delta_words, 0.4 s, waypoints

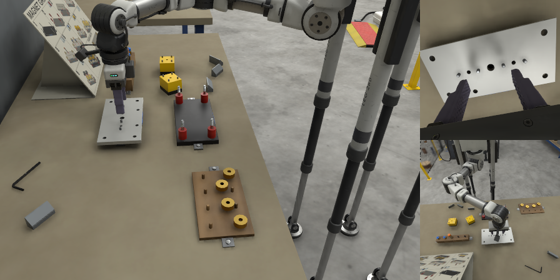R -228 532 911, 1 100 0, -12 0 99, 62. Base. Camera 608, 1 58 81, 100 -2 0

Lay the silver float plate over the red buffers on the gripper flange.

R left 4 down 37 away 2 tipleft 1 B500500500
